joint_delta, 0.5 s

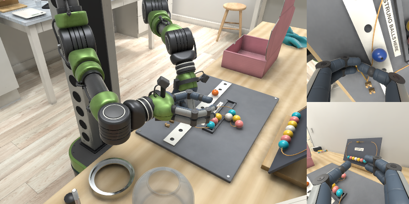R joints 27 10 75 89 -103 -5, 614 -235 149, 81 59 0, 59 -81 0, 30, tips 0 -24 146, 12 23 147, -12 23 147. L joints -41 12 84 -6 -57 -167, 486 -127 1, -2 -3 -100, 86 -51 0, 0, tips 0 8 128, 12 -3 128, -12 -9 132. Torso joints 648. Base. Camera 805 -717 523, -49 65 -59, 80 60 0

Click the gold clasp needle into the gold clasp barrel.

R500500500500500500499t500500500i500500500m500500500 L500500499500500500505t500503500i500493502m500497500 B500500500
